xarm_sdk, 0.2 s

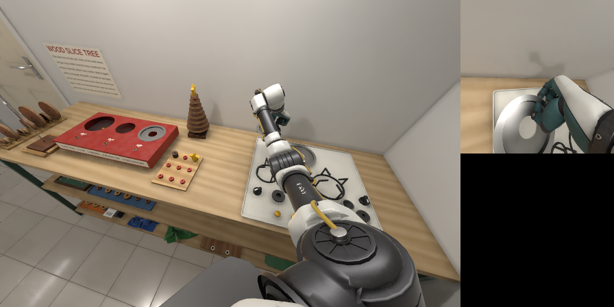R 500 -648 139, -1 8 -100, 5 -100 -8, 0, tips 17 40 104, 19 53 109, 7 45 63, -10 43 56, -22 42 51. Base. Head -36 41. Camera 91 -55 611, 57 -43 -70, -58 -81 3
arm.set_servo_cartesian([499.7, -647.6, 139.3, -175.4, 0.1, 2.7])
arm.set_gripper_position(0)
arm.move_thumb(17.5, 40.0, 104.0)
arm.move_index(19.1, 52.7, 108.5)
arm.move_middle(6.6, 44.5, 63.2)
arm.move_ring(-10.1, 43.1, 55.7)
arm.move_little(-21.8, 41.7, 51.2)
base.move(0.0, 0.0, 0.0)
head.move(-35.5, 41.4)

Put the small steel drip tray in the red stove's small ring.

arm.set_servo_cartesian([527.0, -594.6, 142.2, -175.0, -0.2, 11.2])
arm.move_thumb(19.5, 54.9, 95.6)
arm.move_index(23.2, 34.7, 93.5)
arm.move_middle(6.6, 44.6, 63.2)
arm.move_ring(-10.3, 43.4, 55.4)
arm.move_little(-21.4, 41.7, 51.2)
